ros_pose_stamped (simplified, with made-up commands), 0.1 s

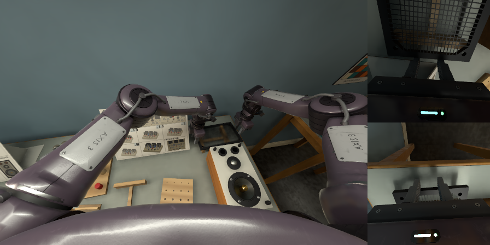R 568 -345 857, -8 3 -100, -97 -24 7, 36. L 501 -67 874, -9 6 -99, -97 -25 7, 36. Base. Head 0 52. Camera 133 -3 1507, 61 0 -79, 0 -100 0
right_pose: {position: {x: 0.5682, y: -0.3446, z: 0.8571}, orientation: {x: 0.786, y: -0.617, z: -0.040, w: 0.011}}
right_gripper: {position: 0.0357}
left_pose: {position: {x: 0.5006, y: -0.0674, z: 0.8741}, orientation: {x: 0.787, y: -0.614, z: -0.052, w: 0.004}}
left_gripper: {position: 0.0362}
base: {forward: 0.0000, left: 0.0000, turn_left: 0.000}
head: {pan: 0.000, tilt: 0.906}

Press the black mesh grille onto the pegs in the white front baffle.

right_pose: {position: {x: 0.5672, y: -0.3358, z: 0.8636}, orientation: {x: 0.788, y: -0.614, z: -0.049, w: 0.007}}
right_gripper: {position: 0.0355}
left_pose: {position: {x: 0.5015, y: -0.0747, z: 0.8800}, orientation: {x: 0.789, y: -0.613, z: -0.045, w: 0.008}}
left_gripper: {position: 0.0361}
base: {forward: 0.0000, left: -0.0001, turn_left: 0.000}
head: {pan: -0.003, tilt: 0.905}
